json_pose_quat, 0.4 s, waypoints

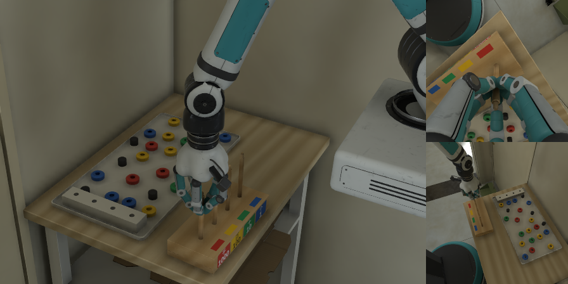R 415 200 126, 0 0 -100, 100 -5 0, 3, tips 0 -10 146, 8 -2 147, 5 7 147, -6 7 146, -10 -3 146. Base. Camera -53 1099 915, 38 -76 -53, -89 -46 3
{"arm": {"position": [0.415, 0.200, 0.126], "rotation": [0.001, 0.724, 0.690, 0.000], "gripper": 0.003, "thumb": [0.000, -0.010, 0.146], "index": [0.008, -0.002, 0.147], "middle": [0.005, 0.007, 0.147], "ring": [-0.006, 0.007, 0.146], "little": [-0.010, -0.003, 0.146]}, "base": [0.000, 0.000, 0.000]}

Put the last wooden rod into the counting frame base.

{"arm": {"position": [0.415, 0.201, 0.125], "rotation": [0.001, 0.724, 0.690, 0.001], "gripper": 0.000, "thumb": [0.000, -0.011, 0.146], "index": [0.007, -0.002, 0.147], "middle": [0.005, 0.006, 0.147], "ring": [-0.006, 0.006, 0.146], "little": [-0.009, -0.003, 0.146]}}
